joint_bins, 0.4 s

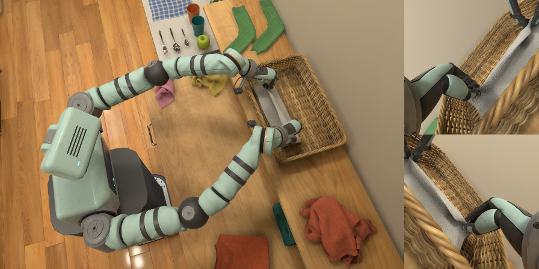R joints 110 36 -71 43 94 -65 42, 745 -99 1225, 30 7 -95, 93 20 31, 2, tips 14 30 105, 19 45 106, 4 45 106. L joints 104 30 -48 42 78 -75 42, 743 90 1226, 30 -7 -95, -93 19 -31, 0, tips 13 -30 105, 18 -42 105, 3 -41 105. Torso joints 248. Base. Camera 381 -383 2130, 8 37 -93, 96 -28 -4

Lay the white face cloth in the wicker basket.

125 119 130 111 127 135 115 0 128 128 128 128 128 128 128 128 128 128 121 128 112 125 139 116 0 128 128 128 128 128 128 128 128 128 128 128 128 128
